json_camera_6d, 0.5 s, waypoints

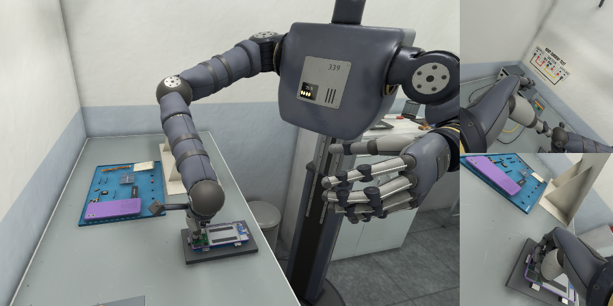R -97 220 729, -5 89 45, -25 -45 86, 0, tips 17 40 107, 19 52 108, 7 43 74, -9 40 66, -21 39 59. L 141 17 364, -90 9 43, 37 -39 84, 96, tips 15 12 123, 21 -106 124, 4 -106 125, -13 -107 122, -28 -104 102. Base. Camera 555, 5 -89 -45
{"right": {"position": [-0.097, 0.220, 0.729], "rotation": [-0.966, 0.070, -0.247, -0.252, -0.446, 0.859], "gripper": 0.000, "thumb": [0.017, 0.040, 0.107], "index": [0.019, 0.052, 0.108], "middle": [0.007, 0.043, 0.074], "ring": [-0.009, 0.040, 0.066], "little": [-0.021, 0.039, 0.059]}, "left": {"position": [0.141, 0.017, 0.364], "rotation": [-0.248, -0.916, -0.315, 0.367, -0.390, 0.845], "gripper": 0.096, "thumb": [0.015, 0.012, 0.123], "index": [0.021, -0.106, 0.124], "middle": [0.004, -0.106, 0.125], "ring": [-0.013, -0.107, 0.122], "little": [-0.028, -0.104, 0.102]}, "base": [0.000, 0.000, 0.000]}

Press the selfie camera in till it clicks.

{"right": {"position": [-0.098, 0.231, 0.736], "rotation": [-0.965, 0.073, -0.251, -0.256, -0.446, 0.858], "gripper": 0.000, "thumb": [0.018, 0.043, 0.104], "index": [0.020, 0.047, 0.105], "middle": [0.007, 0.043, 0.069], "ring": [-0.009, 0.040, 0.061], "little": [-0.020, 0.039, 0.055]}, "left": {"position": [0.141, 0.016, 0.364], "rotation": [-0.249, -0.916, -0.315, 0.367, -0.390, 0.844], "gripper": 0.096, "thumb": [0.015, 0.012, 0.123], "index": [0.021, -0.106, 0.124], "middle": [0.004, -0.106, 0.125], "ring": [-0.013, -0.107, 0.122], "little": [-0.028, -0.104, 0.102]}, "base": [0.000, 0.000, 0.000]}
